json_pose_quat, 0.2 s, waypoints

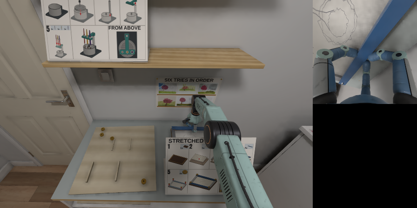R 695 -43 32, 0 -1 -100, 100 2 0, 21, tips 0 -25 133, 11 11 130, -11 11 130. Base. Camera 56 211 771, 78 1 -63, 1 -100 0
{"arm": {"position": [0.695, -0.043, 0.032], "rotation": [0.006, 0.701, 0.713, -0.003], "gripper": 0.021, "thumb": [0.000, -0.025, 0.133], "index": [0.011, 0.011, 0.130], "middle": [-0.011, 0.011, 0.130]}, "base": [0.000, 0.000, 0.000]}

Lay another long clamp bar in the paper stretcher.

{"arm": {"position": [0.695, -0.043, 0.033], "rotation": [0.009, 0.701, 0.713, -0.006], "gripper": 0.006, "thumb": [0.000, -0.016, 0.128], "index": [0.010, 0.004, 0.127], "middle": [-0.009, 0.004, 0.127]}}
